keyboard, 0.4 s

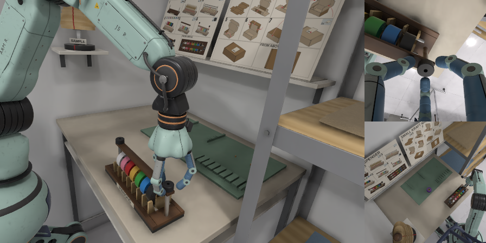R -7 332 430, 0 100 -1, 56 -1 -83, 38, tips 0 -27 147, 23 14 147, -24 13 147. Base. Camera 450, 3 37 93, 100 -8 0

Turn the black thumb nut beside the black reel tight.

> q51 x1
